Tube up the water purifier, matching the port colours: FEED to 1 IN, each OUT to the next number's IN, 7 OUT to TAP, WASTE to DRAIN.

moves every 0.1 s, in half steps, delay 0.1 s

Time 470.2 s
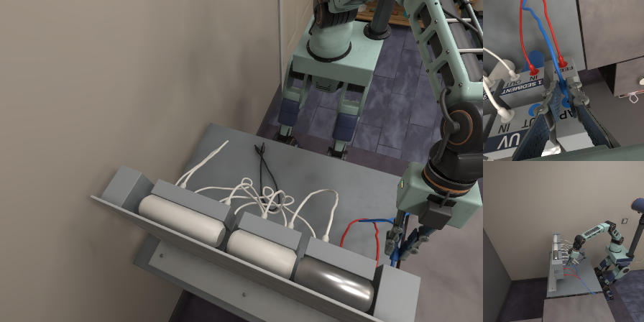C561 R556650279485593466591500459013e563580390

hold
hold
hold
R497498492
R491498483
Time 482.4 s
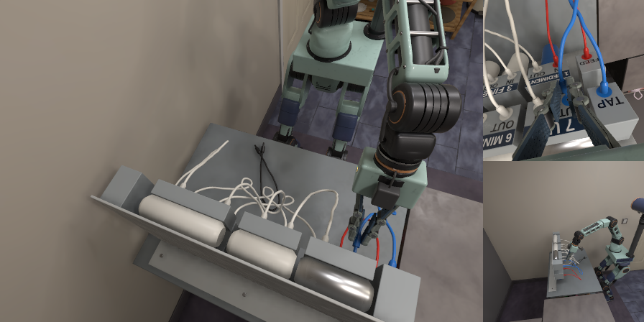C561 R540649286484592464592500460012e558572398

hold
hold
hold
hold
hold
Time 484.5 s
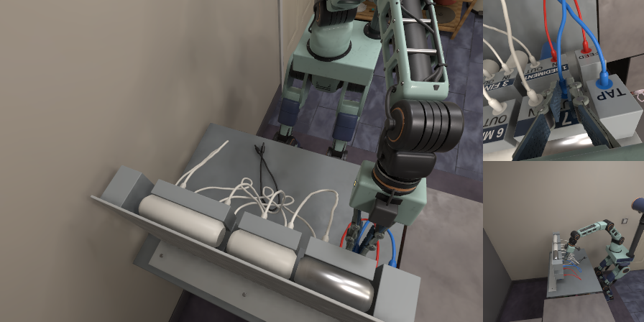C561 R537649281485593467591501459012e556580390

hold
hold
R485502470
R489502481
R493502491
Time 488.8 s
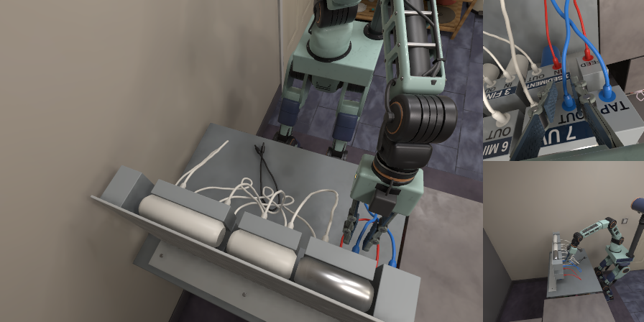C561 R539653285484592465591500459026e558574396

R503498504
R503508506
R503508504
hold
hold
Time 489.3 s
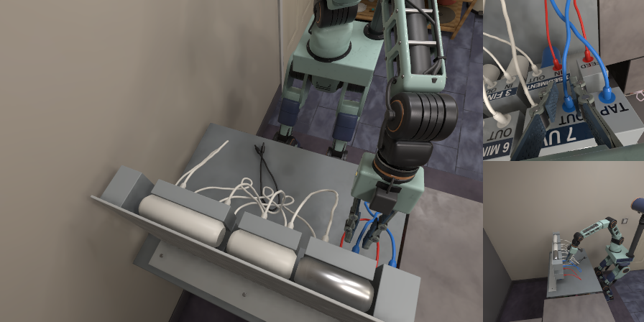C561 R540653286484592465591500459023e558574397

R500500500500500500486
hold
hold
hold
R497500496
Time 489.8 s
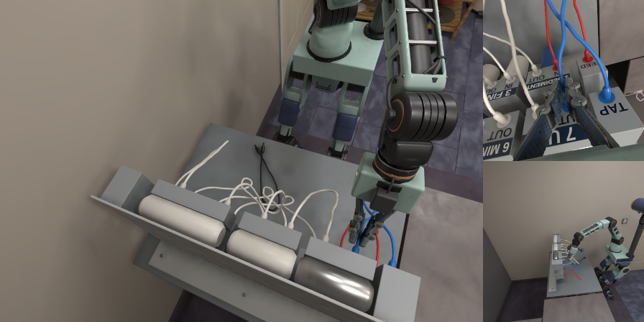C561 R540653286484592465591500459008e558573397

R495500491
R492502485
R491502479
R485500470
R479498457
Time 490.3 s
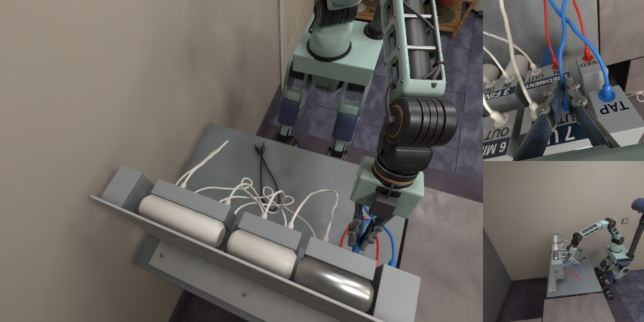C561 R539653284485593466591500459009e557576394

R476498453
hold
R488496474
R497496494490500504497
R501496508492500501506
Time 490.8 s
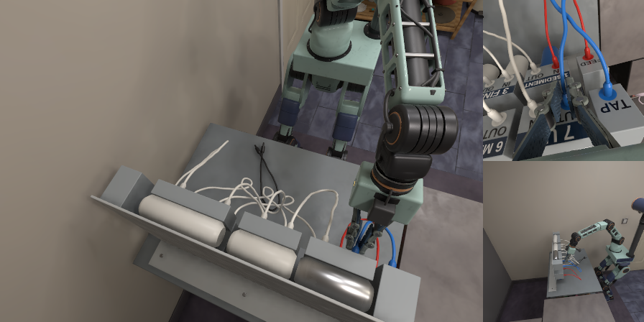C561 R538653283485593467591500459011e556579391

R504496516496500501500
R506496515500500500515
R503496508
hold
hold
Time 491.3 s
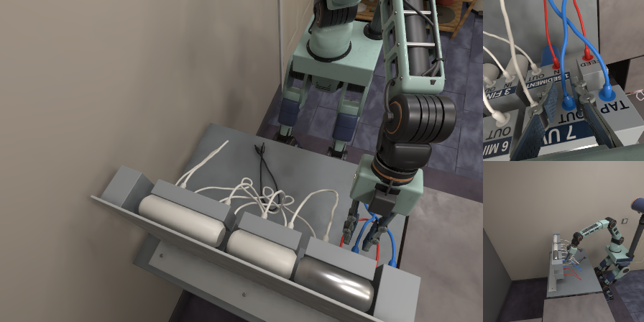C561 R539653285484592465591500459026e557574396

hold
hold
hold
hold
hold
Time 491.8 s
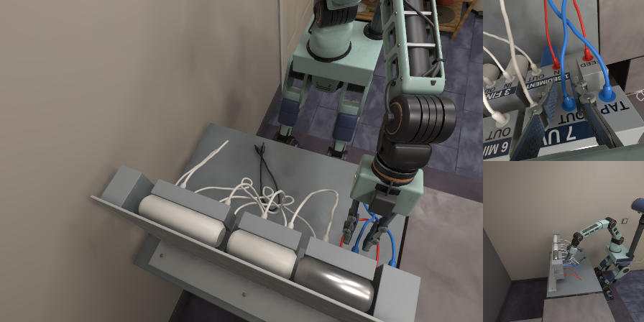C561 R539653285484592465591500459026e557574396

hold
hold
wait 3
R502478516
R500460536500502500500
R484472565499514494500
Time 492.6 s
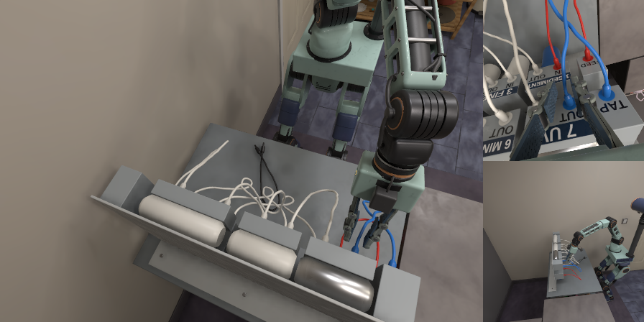C561 R539652286484592465591500459026e558573397

R465504588500528488500
R456528592501538484500
R455538586501544482487
R456546580501546482500
R455546578503546481500
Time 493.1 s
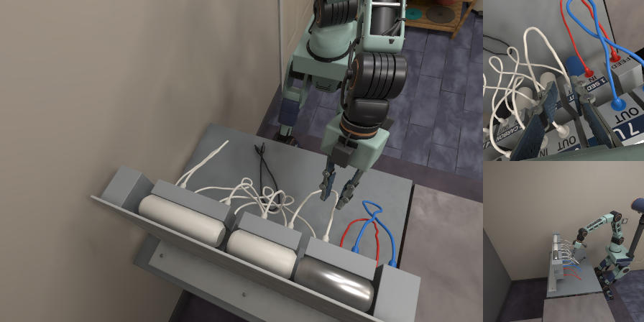C561 R531653308486594468576490436025e555563413

R457546577503548481500
R460544571503548483500
R460544569503550483500
R460544569503550483500
R458544571506552485500
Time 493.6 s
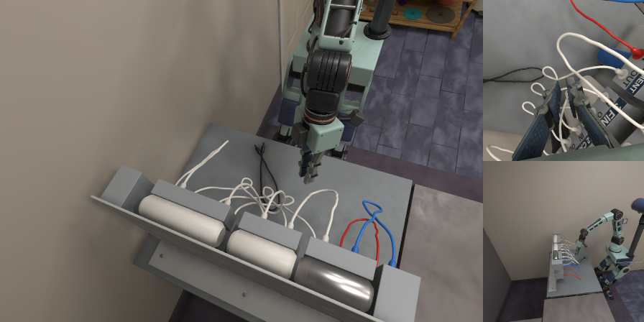C561 R518667330490597476532480407013e552560420

R460542571506552485500
R462542569506552487500e498500502
R462542569504552487500e498502498
R462544569506552489500
R460542569506550489500
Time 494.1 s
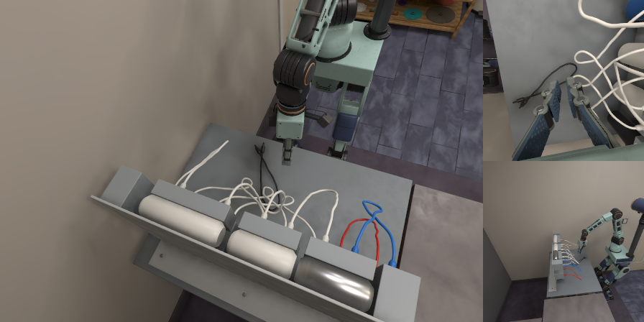C561 R509677348493598484486483403013e551559422

R460542571506550489500
R458544571507552491500
R458546571507552493500
R457546574507550493500
R457548577507548495500
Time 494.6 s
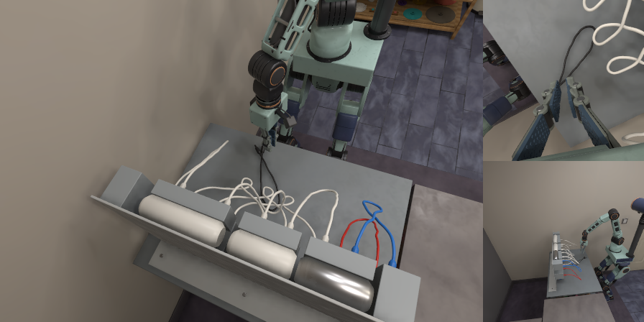C561 R496691369497600492436492423013e547561419

R457552577507548495500
R457560576507548495500
R458566571506542497500
R465576560506530499500
R476578542504516499500
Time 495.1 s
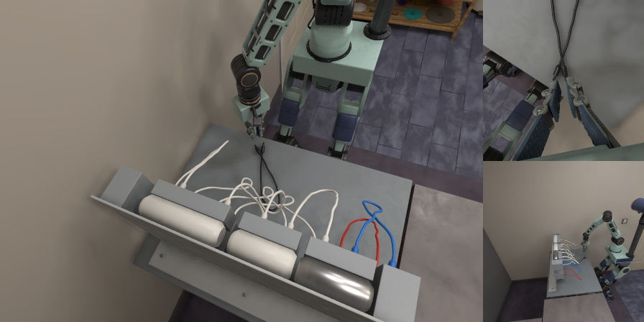C561 R485707390500600499410500457013e537566410

R487566522
R495550509
R500526500
hold
hold
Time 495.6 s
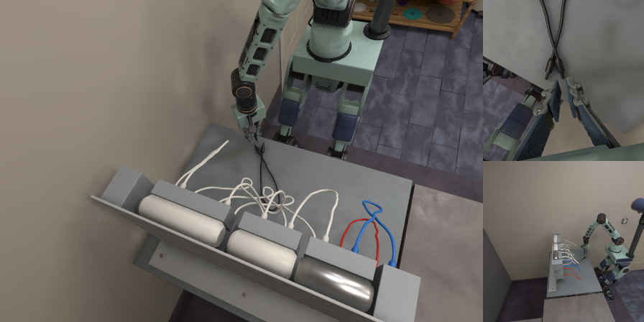C561 R482721394500600500408501461013e525575403

hold
R502526502
R505550503
R502550502
R500536500
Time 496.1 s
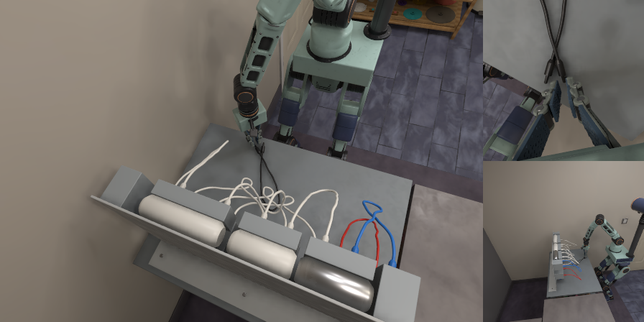C561 R483726394500600500408500461013e522578401

R500524500
R500516500
R500508500
R500510500500500500494
hold
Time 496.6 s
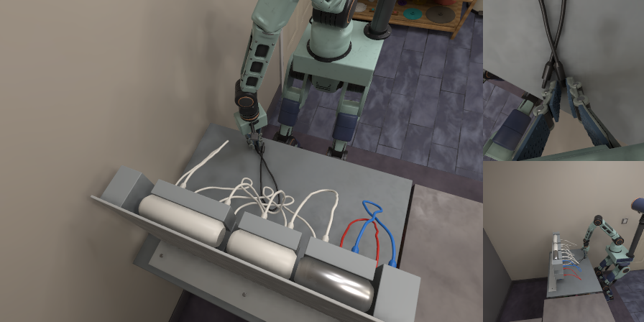C561 R483732394500600500408500461013e517581400

hold
hold
hold
hold
R500508498500500500497
hold
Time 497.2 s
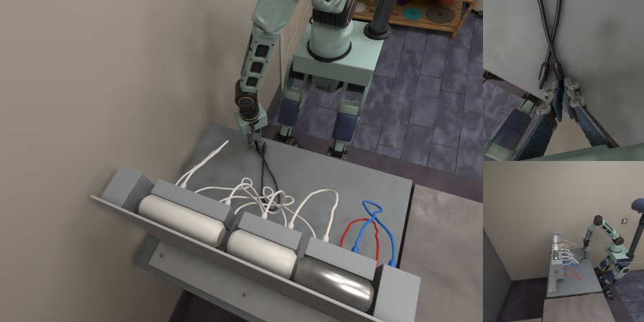C561 R483732395500600500408500461006e517581400

hold
R498486500
R492466499500498500500
R474462502500488500500
R456474505500476500500
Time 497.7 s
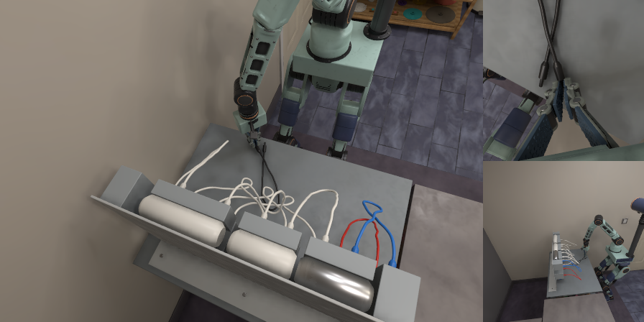C561 R482728394500600500408500460005e520579400

R454500503500470500500
R466524503500470500500
R482534501500478500500
R492530501500488500518
R500516500
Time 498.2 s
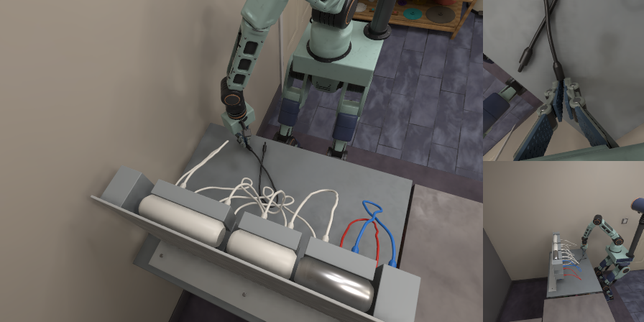C561 R473730395500600500420501440005e513582402

hold
hold
hold
hold
hold
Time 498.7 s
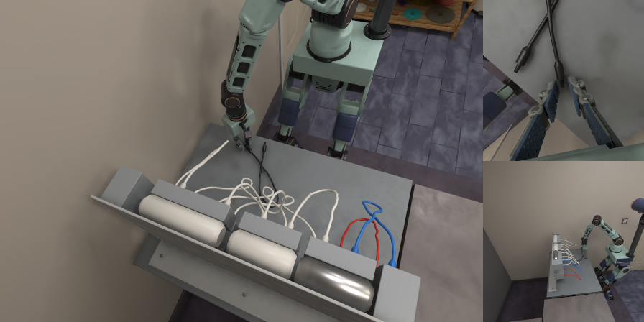C561 R473731395500600500421500438023e512583401

hold
R500480500
R500456500
R502442500
R502446502
R500468500
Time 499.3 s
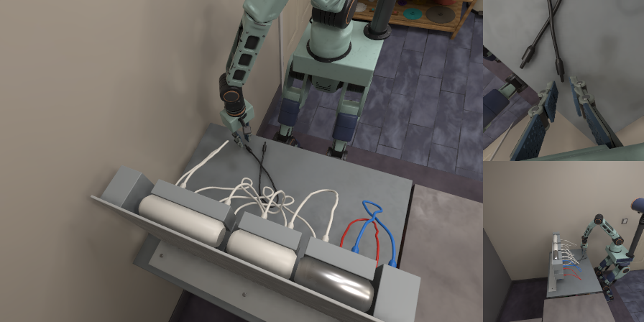C561 R473723395500600500421500438024e517578404

hold
hold
hold
R507474491500500500503
R515448479502500502500
